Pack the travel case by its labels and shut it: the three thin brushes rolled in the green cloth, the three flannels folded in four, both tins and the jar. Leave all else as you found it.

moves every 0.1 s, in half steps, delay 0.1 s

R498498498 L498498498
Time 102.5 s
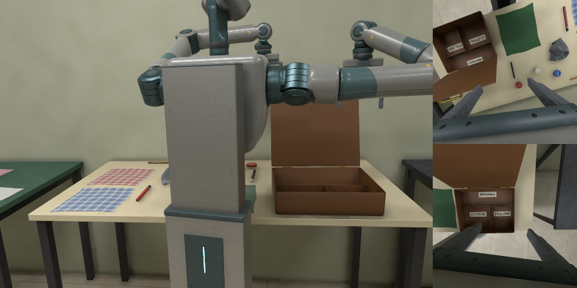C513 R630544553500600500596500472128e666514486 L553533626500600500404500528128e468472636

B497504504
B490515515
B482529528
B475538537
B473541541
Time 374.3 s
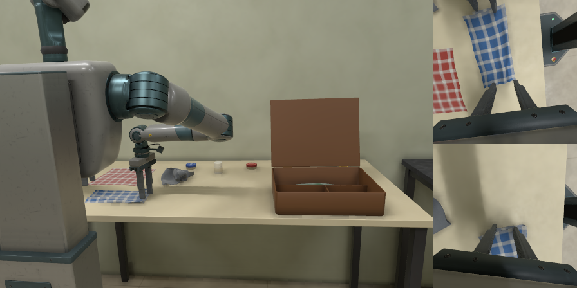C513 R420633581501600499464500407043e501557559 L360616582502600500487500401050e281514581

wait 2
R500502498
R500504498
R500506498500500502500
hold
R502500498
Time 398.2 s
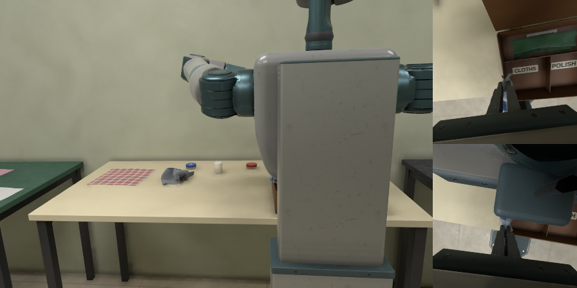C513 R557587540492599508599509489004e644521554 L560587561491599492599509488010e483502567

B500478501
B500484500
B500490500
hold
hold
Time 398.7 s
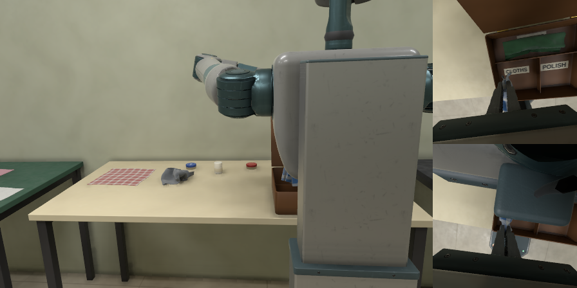C513 R565587539492599508599509489004e651521553 L567587560490599492599509488010e490502566

hold
hold
hold
hold
hold
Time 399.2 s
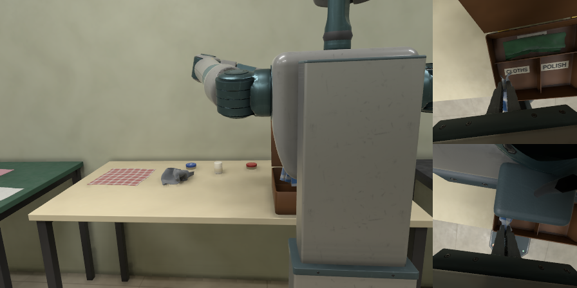C513 R564587539492599508599508489004e651521553 L567587560491599492599508488010e490502566

hold
hold
hold
hold
hold
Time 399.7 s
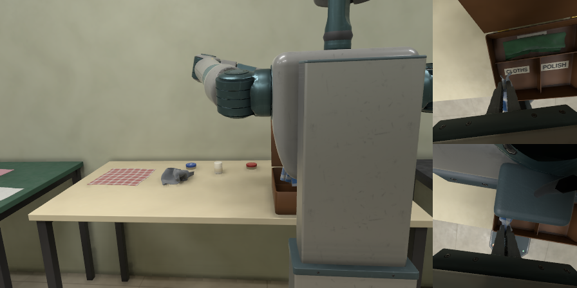C513 R564587539492599508599508489004e651521553 L567587560491599492599508488010e490502566

hold
R500510498501500508500 L500510498501500508500
R498522498502500518500 L498522498504502518500
R500536500505500528500 L498534498505502528500
R500544500506500534500 L500542500506502534500
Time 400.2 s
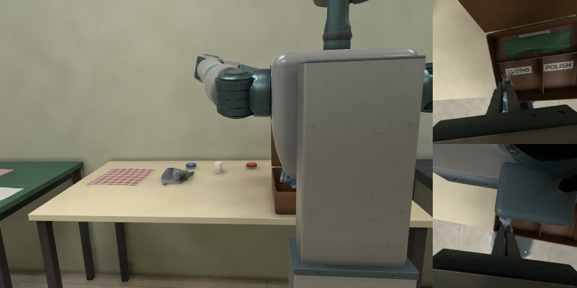C513 R563589539487599509598514489004e653523552 L566590561485599493598514488010e493502567

R500550500506500536500 L500546500506502536500
R498552498506500538500 L500550500506504538500
R498550498506500538500 L498550498506504538500
R502548498506498536500 L500548498506502536500
R504544498506498534500 L502544500505502532500
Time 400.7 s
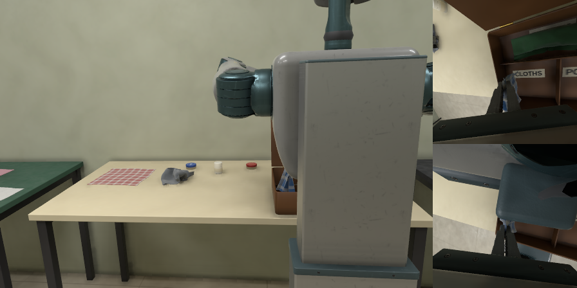C513 R563600539462592513591539490004e670541545 L566600561459591497591540487010e513506569

R504542498503498530500 L504540500505502528500
R502536498503500526500 L504536498505502526500
R502532498502500522500 L502530498504502522500
R502526498504500518500 L502526498502500518500
R502520498504500516500 L500520500502500514500
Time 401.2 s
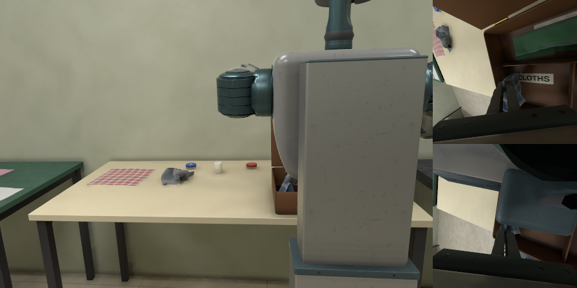C513 R564609539444582514582557492004e685556533 L567609561442581500581558487010e530513568

R500512498 L500512498
hold
hold
hold
hold
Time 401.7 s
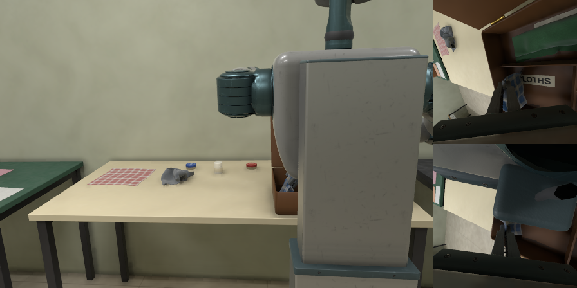C513 R565611539440579515579561493004e689560528 L567611561438578500578562488010e535516567

hold
R496498498 L498498498
L496498498
hold
hold
hold
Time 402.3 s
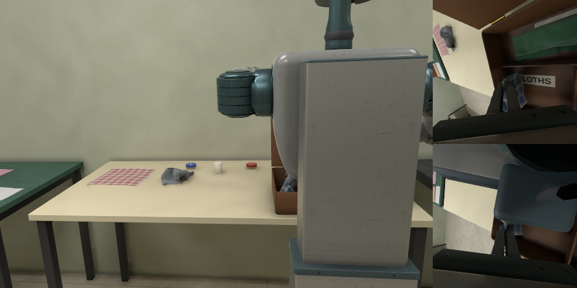C513 R564611539440579515579561493004e689560528 L567611561438579500578561488010e535516567

hold
R488498499 L488498499
R478500500 L480500502
R474508501 L474508503
R478516502 L478518500
R498522500500498500500 L498524498500502500500
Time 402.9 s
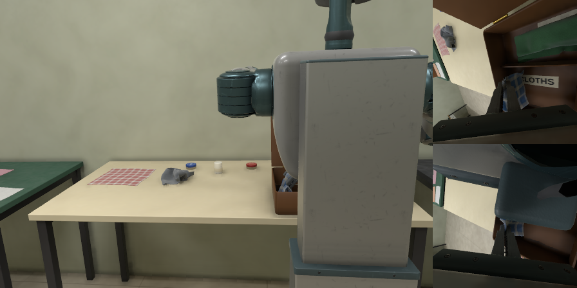C513 R562611540440579515579561493004e686561529 L565611561438579500578561488010e533516568

R518524496 L518524496
R533520492 L534518494
R541514491 L541512491502500500500
R541510491 L541508491
R537506492 L539506492
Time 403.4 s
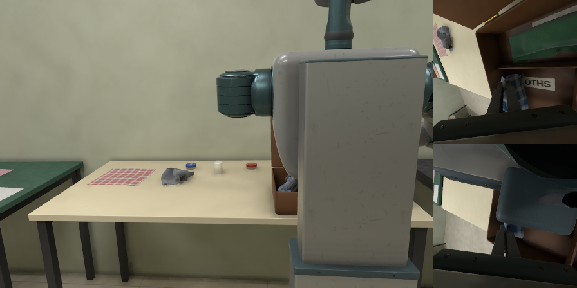C513 R565616539440579515579561493004e690563526 L568616561438578501578562487010e537520567

R534506494e536484480 L536506494
R532504495 L532506495
R528504495 L526506495
R524504495 L523504493
R518504496 L517502494
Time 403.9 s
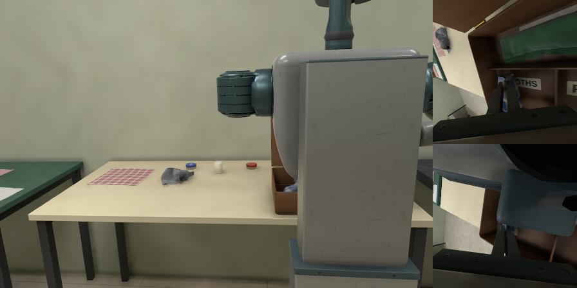C513 R573617538440579515579561493004e697560521 L576617560438578501578562488010e544522565

R514502496 L514502496
L508500497
hold
L500498498
hold
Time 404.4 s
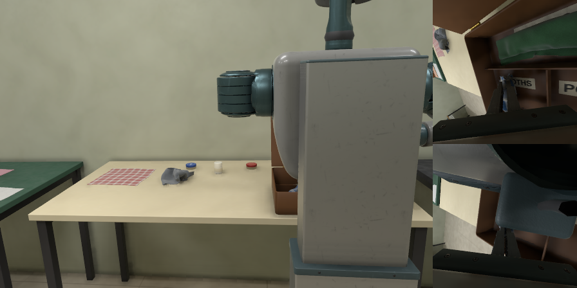C513 R576618538440579515579561493004e700560519 L579618559438579501578562488010e547523564

hold
hold
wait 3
R504506496 L502506498
R508514495 L508514497
R513522494500502500500 L514522496
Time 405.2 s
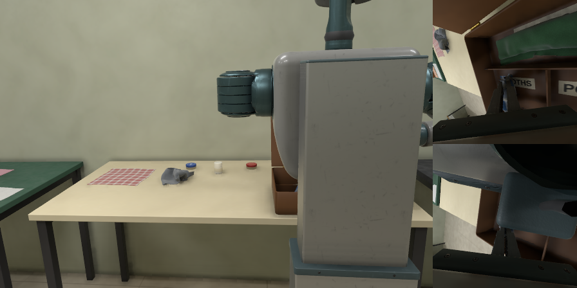C513 R576618538440579515579561493004e700560519 L579618560438579501578561488010e547524564

R518526496 L516526496
R518530496 L516528496
R516532496 L516530496
R512530497 L512528497
R512528497 L510528497
